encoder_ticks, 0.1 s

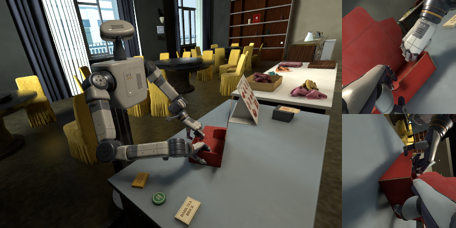R joints 26 23 -23 83 75 -65 -102, 600 -114 27, 55 24 -80, -23 96 13, 5, tips 15 39 123, 21 58 125, 4 59 124, -13 59 121, -28 60 109. L joints 33 19 -62 111 -1 -81 57, 512 -1 54, 19 -2 -98, -97 16 -19, 27, tips 16 -18 106, 16 -76 108, 6 -43 74, -10 -40 66, -22 -39 60. Torso joints 693. Base. Camera 829 -784 597, -47 79 -40, 87 48 -8
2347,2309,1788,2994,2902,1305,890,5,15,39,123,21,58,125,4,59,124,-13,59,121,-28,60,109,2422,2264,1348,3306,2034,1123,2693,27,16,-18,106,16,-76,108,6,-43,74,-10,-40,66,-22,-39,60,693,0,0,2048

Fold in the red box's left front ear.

2332,2306,1790,2988,2902,1325,849,0,17,53,118,21,50,122,4,57,123,-12,57,121,-28,57,109,2404,2381,1366,3373,2105,1203,2655,27,15,-18,106,16,-77,108,7,-43,73,-10,-40,66,-21,-39,60,693,0,0,2048
